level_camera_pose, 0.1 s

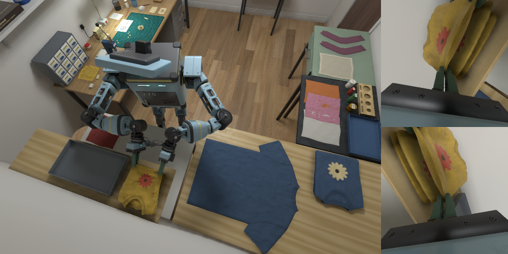R -370 982 284, -16 53 -83, -31 -83 -46, 7. L -227 981 239, -36 52 -78, 1 84 55, 5. Base. Camera 1382, -6 89 45, 100 7 0
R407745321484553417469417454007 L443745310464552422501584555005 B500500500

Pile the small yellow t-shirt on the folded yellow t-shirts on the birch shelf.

R408748324484554417469418452006 L444748312464553423503583556000
